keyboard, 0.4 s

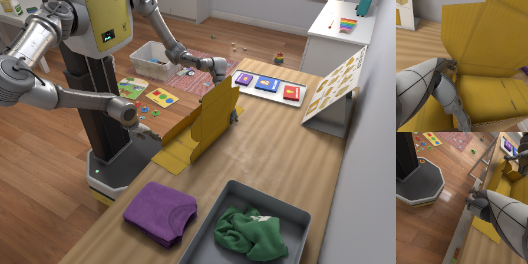R -254 825 784, -19 94 -29, 54 34 77, 38, tips 30 104 101, 29 154 104, 5 162 115, -19 156 105. L 80 820 1013, -50 66 -56, -84 -23 48, 104, tips 6 40 114, 32 -137 121, 9 -139 130, -19 -154 108. Base. Camera 1633, 0 68 73, 100 0 0

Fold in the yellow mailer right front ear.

R> d8 f1 s8 q2 x1 L> d3 w3 q3
